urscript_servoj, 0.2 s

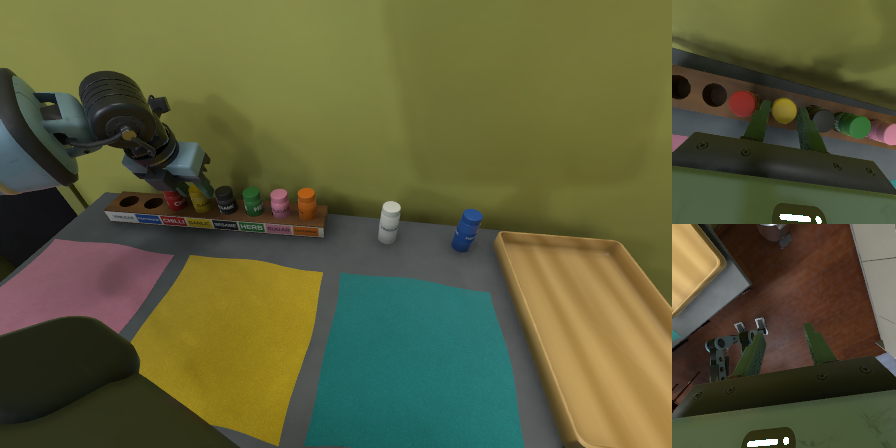R joints 113 88 -58 123 -77 109 -143, 366 -435 159, 0 0 -100, -1 -100 0, 54. L joints 124 86 -88 115 -108 77 -127, 496 494 78, 39 16 -91, 38 -92 0, 37. Torso joints 317. Base. Head 29 43. Camera 215 40 423, 64 35 -68, 48 -88 0
servoj([1.9777, 1.5371, -1.0074, 2.1400, -1.3513, 1.9060, -2.4955]) # right
rq_move(130) # right
servoj([2.1675, 1.5016, -1.5433, 2.0037, -1.8907, 1.3471, -2.2123]) # left
rq_move(169) # left
set_torso([0.317])
set_base([0.000, 0.000, 0.0000])
set_head([0.4978, 0.7511])

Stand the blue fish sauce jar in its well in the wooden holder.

servoj([2.2012, 1.5177, -1.4951, 2.0419, -1.8517, 1.4238, -2.2128]) # left
rq_move(162) # left
set_base([0.000, 0.000, 0.0001])
